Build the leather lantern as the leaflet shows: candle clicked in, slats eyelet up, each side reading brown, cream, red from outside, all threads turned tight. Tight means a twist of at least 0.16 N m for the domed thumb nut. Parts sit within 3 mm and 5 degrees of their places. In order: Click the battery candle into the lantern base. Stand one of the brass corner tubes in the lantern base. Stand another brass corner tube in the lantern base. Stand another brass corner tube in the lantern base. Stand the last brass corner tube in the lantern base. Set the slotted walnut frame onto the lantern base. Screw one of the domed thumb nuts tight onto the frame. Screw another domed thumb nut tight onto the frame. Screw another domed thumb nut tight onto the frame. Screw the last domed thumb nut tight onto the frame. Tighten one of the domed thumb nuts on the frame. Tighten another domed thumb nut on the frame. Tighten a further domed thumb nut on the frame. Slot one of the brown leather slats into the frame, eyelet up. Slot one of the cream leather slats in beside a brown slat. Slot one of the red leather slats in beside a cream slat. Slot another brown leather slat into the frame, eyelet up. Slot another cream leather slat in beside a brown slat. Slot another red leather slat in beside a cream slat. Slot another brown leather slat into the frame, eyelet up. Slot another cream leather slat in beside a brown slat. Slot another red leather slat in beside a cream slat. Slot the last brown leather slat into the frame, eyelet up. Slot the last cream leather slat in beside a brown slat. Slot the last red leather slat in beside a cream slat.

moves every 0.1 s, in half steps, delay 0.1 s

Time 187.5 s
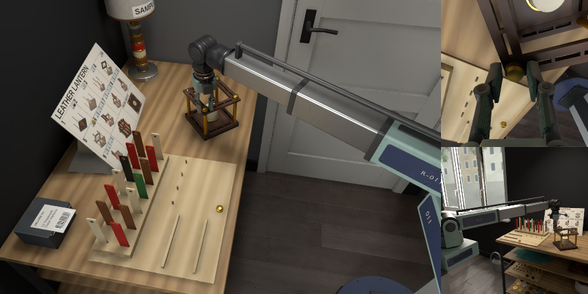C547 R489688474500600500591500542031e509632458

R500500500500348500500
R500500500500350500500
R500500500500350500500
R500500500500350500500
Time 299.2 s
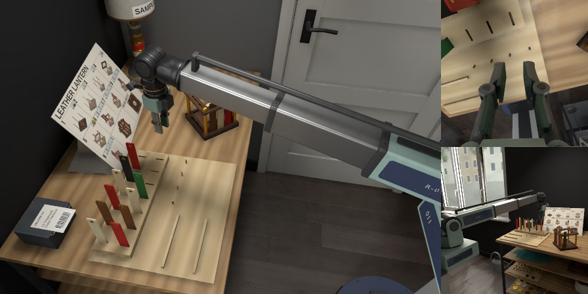C547 R455675434500600501545499590022e480620425

R399500384498472501500
R399502384498472501500
R400508386500472500500
R408530395500474500500
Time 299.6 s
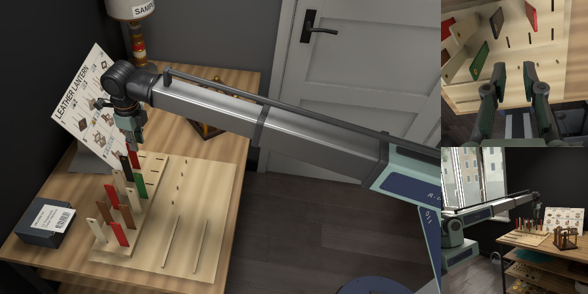C547 R439675416500600500530500595022e464620409

R422554412500478500500
R449570443
R473568470
R491550489
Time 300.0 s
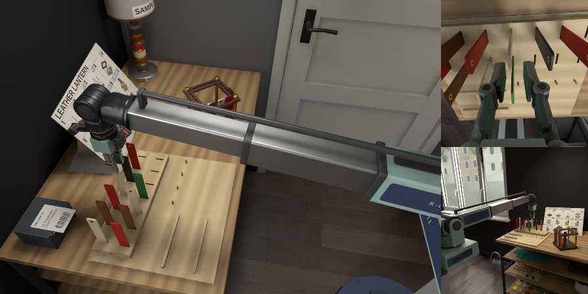C547 R426684402500600500519500598022e450629395

hold
hold
hold
hold
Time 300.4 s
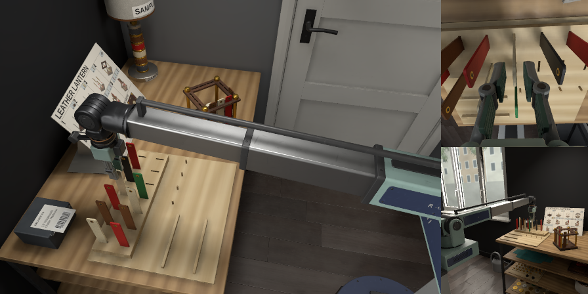C547 R426688402500600500519500598022e450632395

R501500502500500500478
hold
hold
hold
hold
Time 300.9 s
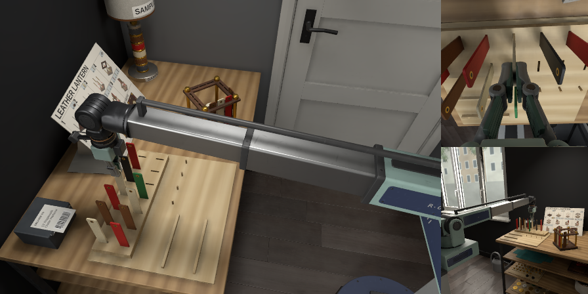C547 R426688402500600500519500598003e450632395

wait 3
R500474500
R500446500
R501406502
R504378507
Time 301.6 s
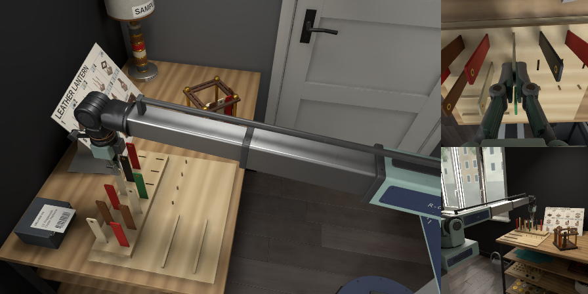C547 R426685402500600500519500598003e450629395

R513360516500502500500
R522354526500506500500
R535362544500510500500
R550376563500514500500
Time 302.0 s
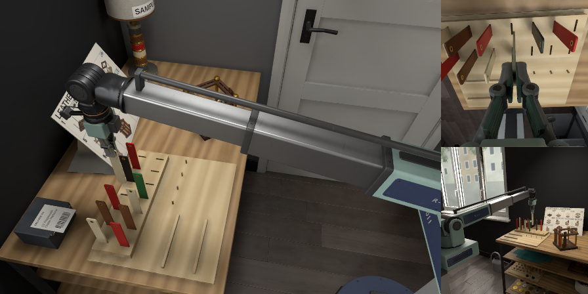C547 R428664404500600500520500598003e452611397

R566402584499518498500
R577430600499522498500
R586460611500526500500
R590480618500528500500
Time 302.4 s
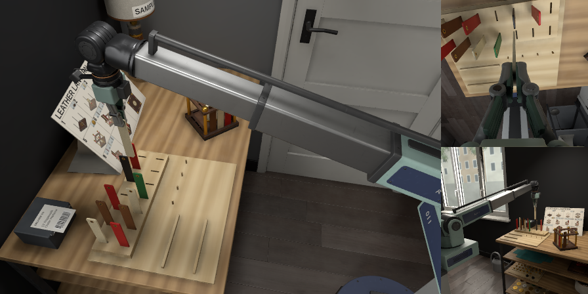C547 R437647415500600500529500596003e460595408

R594492620500528500500
R595498622500528500500
R595502622500528500500
R594502620502526499500
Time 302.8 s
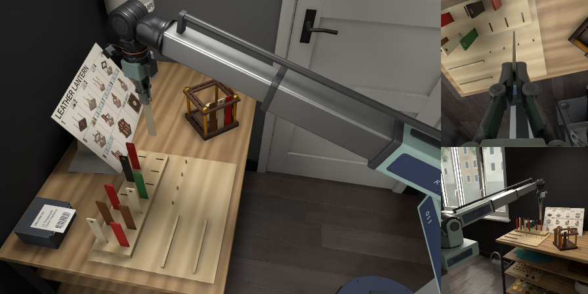C547 R452644434500600499543501590003e474593424

R594502620502526499500
R594500620502526499500
R594500620500528500500
R595500622500528500500
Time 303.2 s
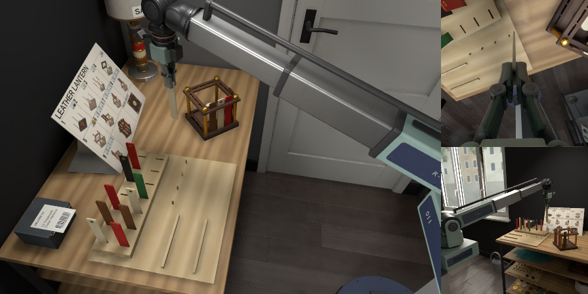C547 R467644454500600500556500583003e488593441

R595502622500528500500
R595502622500528500500
R594500620502528499500
R594500620502528499500
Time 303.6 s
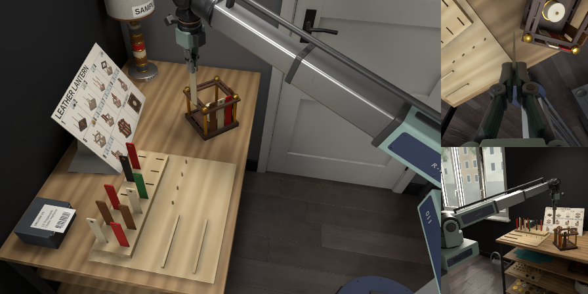C547 R483644473500600500568501573003e502593459

R594500620502528499500
R594504620500526500500
R588514614500526500500
R580528601500522500500
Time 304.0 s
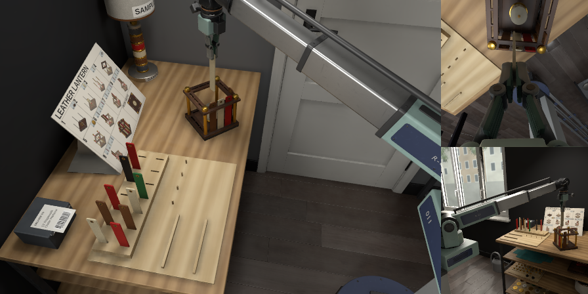C547 R498645492500600500579500562003e516593476

R555546570500516500500
R529554538
R510544512
hold
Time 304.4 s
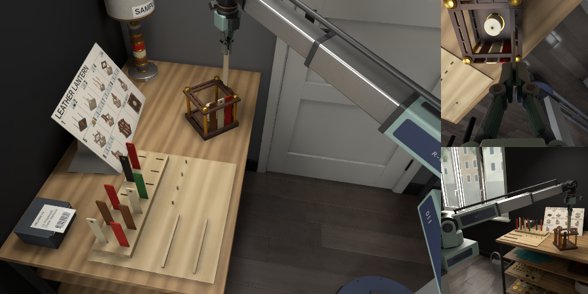C547 R509652506499600499585501553003e525600488

hold
R500502500
hold
hold
R500502500
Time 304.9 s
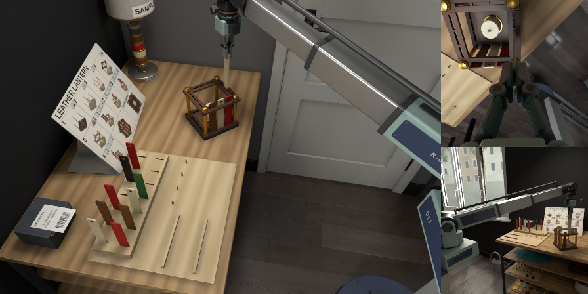C547 R509654506500600500585500553003e525601488

R500504500
R500510500
R500520500
R502540499
R500562500
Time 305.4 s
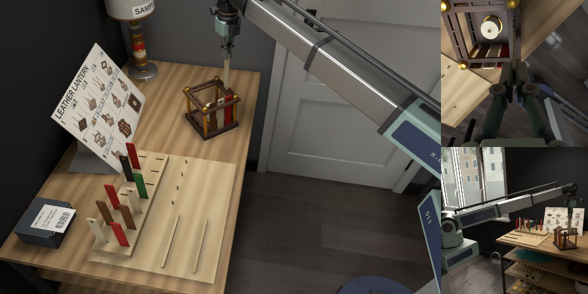C547 R509656506500600500585501553003e526604488

R500594500
R500620500
R500630500
R500622500
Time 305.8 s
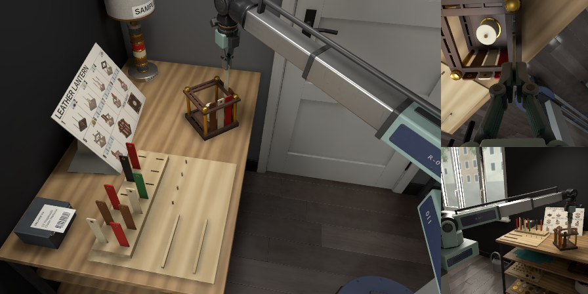C547 R509668506500600500585500553003e526614488

R500598500
R502570499
R502542499
hold
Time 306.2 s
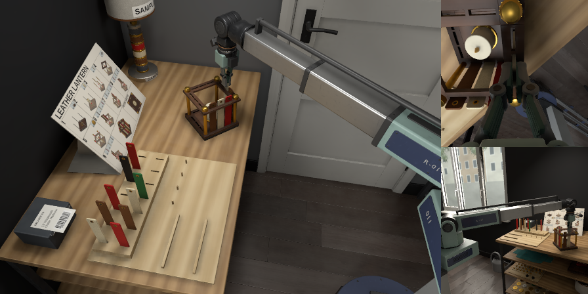C547 R509686506500600500585501553003e526631487

hold
hold
R500504500499500498516
hold
hold
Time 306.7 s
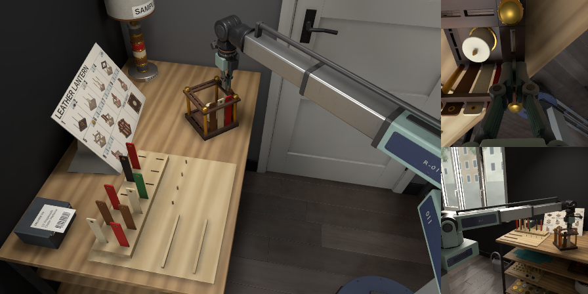C547 R509687506500600500585501553003e526631487

R500504500
hold
hold
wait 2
R500476500
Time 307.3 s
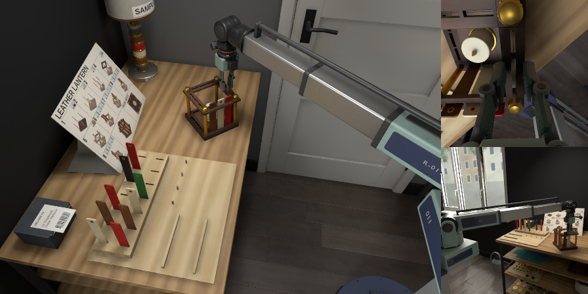C547 R509688506500600499585500553022e526632488

R496454498
R476434477501494502500
R452430452500486500500
R426446426500476500500
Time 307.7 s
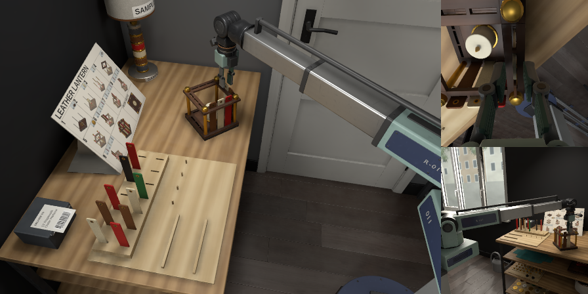C547 R508682505500600499584500554022e525627487

R410468408502472499500
R402486399500470500500
R399494396500468500500
R398498397500468500500
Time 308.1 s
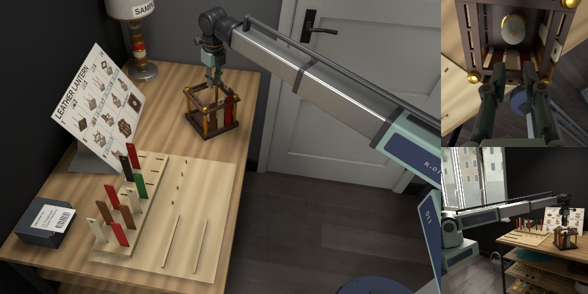C547 R493675490500600500575500566022e510621472

R398500397500468500500
R397500395500468500500
R397500395500468500500
R397500395498468501500
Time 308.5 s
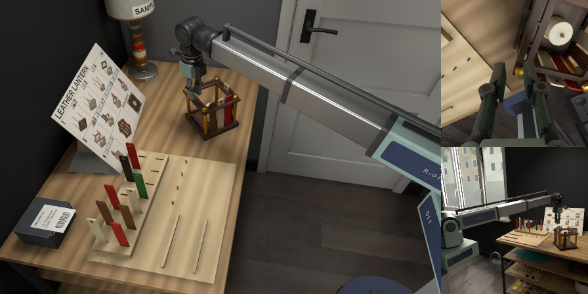C547 R476675474500600500562500579022e494620457

R397500395498468501500
R398500397498468501500
R398500397500468500500
R398498397500470500500
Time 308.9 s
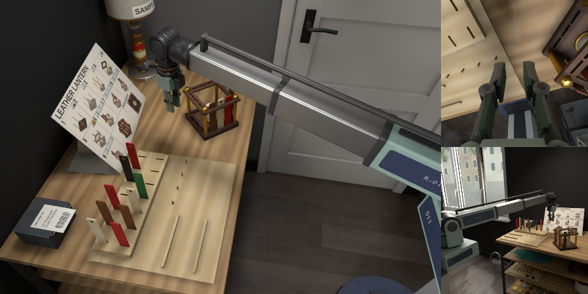C547 R462675459500600500549500587022e483620446

R397500395500470500500
R397502395500468500500
R400510398500468500500
R411532410498472501500
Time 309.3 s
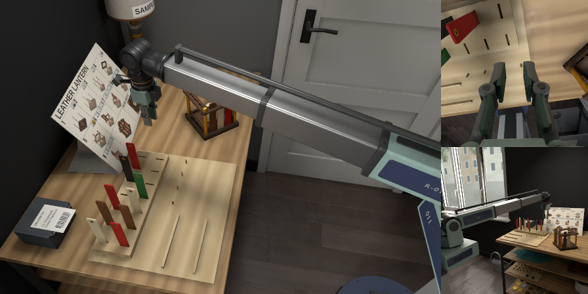C547 R443675441501600500531500595022e463621428

R428556425498478501500
R452570452498486501500
R476568475
R492546491
